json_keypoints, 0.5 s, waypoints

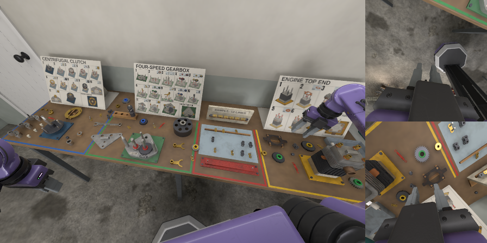R 357 -640 131, 5 15 -99, 73 67 14, 40. L 356 364 160, 0 0 -100, -27 -96 0, 23. Base. Camera 126 -19 633, 64 -16 -75, -24 -97 0
{"right": {"points": [352.0, -658.5, 249.2, 335.6, -660.3, 126.6, 379.4, -620.5, 134.8]}, "left": {"points": [355.1, 364.4, 280.3, 349.9, 343.1, 160.3, 361.3, 384.5, 160.2]}, "base": [0.0, 0.0, 0.000]}

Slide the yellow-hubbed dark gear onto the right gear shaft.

{"right": {"points": [333.8, -751.8, 208.5, 320.6, -776.9, 88.2, 347.1, -723.3, 89.0]}, "left": {"points": [355.3, 364.5, 280.1, 350.0, 343.3, 160.2, 361.4, 384.7, 160.1]}}
